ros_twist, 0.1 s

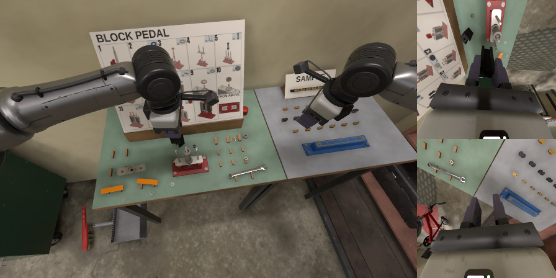R 482 -317 203, 13 12 -98, 67 -74 0, 26. L 496 42 207, 0 -1 -100, -99 16 0, 24. Base. Head -8 60. Camera 226 -9 604, 49 -7 -87, -14 -99 0

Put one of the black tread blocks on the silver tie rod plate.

right_twist: {linear: {x: 0.000, y: 0.000, z: 0.000}, angular: {x: 0.00, y: 0.00, z: 0.00}}
right_gripper: {position: 0.026}
left_twist: {linear: {x: -0.068, y: -0.140, z: 0.077}, angular: {x: 0.02, y: -0.02, z: 0.42}}
left_gripper: {position: 0.018}
cmd_vel: {linear: {x: 0.000, y: 0.000}, angular: {z: 0.00}}
head: {pan: 0.00, tilt: 0.00}
